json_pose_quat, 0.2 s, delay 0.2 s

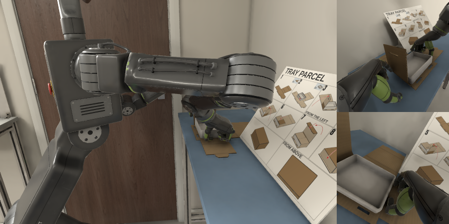R 440 -184 -1, 12 24 -96, 91 -41 1, 22, tips 17 21 106, 17 72 108, 6 44 74, -10 40 66, -21 39 60. L 507 11 47, -18 -43 -89, -61 76 -24, 47, tips 15 -4 124, 15 -88 124, 6 -44 75, -10 -41 66, -22 -39 60. Base. Camera -73 -725 354, 46 83 -30, 86 -50 -5
{"right": {"position": [0.440, -0.184, -0.001], "rotation": [0.070, -0.832, -0.539, -0.116], "gripper": 0.022, "thumb": [0.017, 0.021, 0.106], "index": [0.017, 0.072, 0.108], "middle": [0.006, 0.044, 0.074], "ring": [-0.010, 0.040, 0.066], "little": [-0.021, 0.039, 0.060]}, "left": {"position": [0.507, 0.011, 0.047], "rotation": [0.154, 0.297, -0.925, 0.181], "gripper": 0.047, "thumb": [0.015, -0.004, 0.124], "index": [0.015, -0.088, 0.124], "middle": [0.006, -0.044, 0.075], "ring": [-0.010, -0.041, 0.066], "little": [-0.022, -0.039, 0.060]}, "base": [0.000, 0.000, 0.000]}

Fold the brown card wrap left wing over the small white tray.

{"right": {"position": [0.438, -0.183, -0.012], "rotation": [0.066, -0.833, -0.537, -0.115], "gripper": 0.024, "thumb": [0.018, 0.019, 0.110], "middle": [0.006, 0.044, 0.075], "little": [-0.021, 0.039, 0.059]}, "left": {"position": [0.500, -0.020, 0.069], "rotation": [0.102, 0.228, -0.950, 0.186], "index": [0.016, -0.090, 0.124], "little": [-0.021, -0.039, 0.060]}}
